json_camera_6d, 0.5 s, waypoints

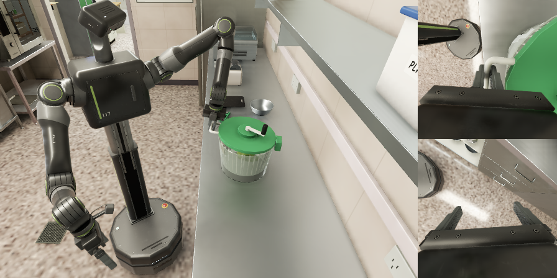R -327 366 820, 31 79 53, 53 33 -78, 110. L 14 -60 1316, -15 74 65, 97 23 -4, 12. Camera 1888, 0 -79 -61
{"right": {"position": [-0.327, 0.366, 0.820], "rotation": [0.791, -0.525, 0.314, 0.528, 0.326, -0.785], "gripper": 0.110}, "left": {"position": [0.014, -0.060, 1.316], "rotation": [0.184, -0.627, 0.757, 0.972, 0.231, -0.045], "gripper": 0.012}}

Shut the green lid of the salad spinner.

{"right": {"position": [-0.326, 0.366, 0.820], "rotation": [0.791, -0.524, 0.315, 0.528, 0.325, -0.785], "gripper": 0.110}, "left": {"position": [0.017, -0.036, 1.334], "rotation": [0.174, -0.559, 0.810, 0.973, 0.226, -0.054], "gripper": 0.008}}
